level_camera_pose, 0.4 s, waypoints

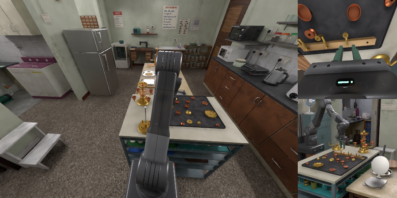R 182 585 674, -12 99 0, -8 -1 -100, 28. Base. Camera 679, 0 61 79, 100 0 0
R546646419488599500492499400028 B500500500

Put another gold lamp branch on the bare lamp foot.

R546646419488599500493499400028
